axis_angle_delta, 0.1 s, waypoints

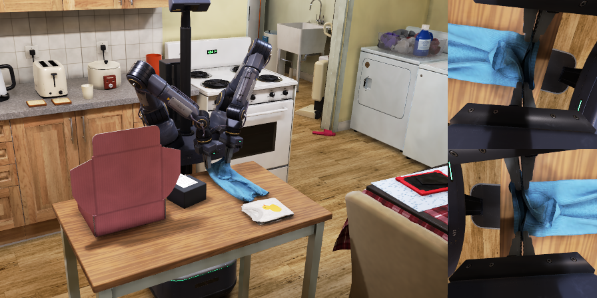R 344 -67 61, -4 17 -98, 99 16 -1, 4. L 335 38 61, 3 -18 -98, -99 -17 0, 2. Base. Camera 2046 -980 943, -80 47 -38, 49 87 3

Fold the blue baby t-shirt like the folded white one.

right position: -0.1 0.0 2.4; rotation: -0.39 -0.91 0.17 0.7; gripper: 0.1
left position: -0.3 0.0 2.3; rotation: 0.59 0.43 0.69 0.3; gripper: 0.0
base: 0.0 0.0 0.0
